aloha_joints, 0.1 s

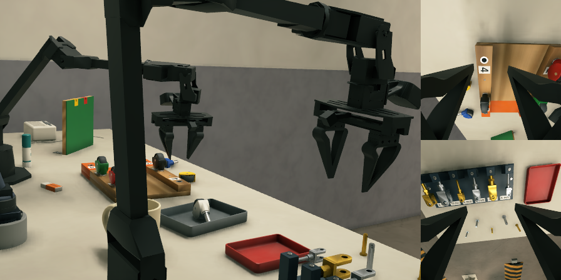R joints -1 -5 100 3 84 1, 395 -469 1019, 1 4 -100, 4 100 4, 66. L joints 43 39 54 -5 92 127, 450 132 927, -1 13 -99, -100 10 2, 47. Camera -168 -961 1190, 54 83 -18, 84 -54 5
[0.749, 0.679, 0.942, -0.089, 1.612, 2.221, 0.71, -0.024, -0.080, 1.750, 0.045, 1.466, 0.015, 1.00]

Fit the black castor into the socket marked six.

[0.728, 0.678, 0.943, -0.247, 1.721, 2.199, 0.71, -0.024, -0.080, 1.750, 0.045, 1.466, 0.015, 1.00]
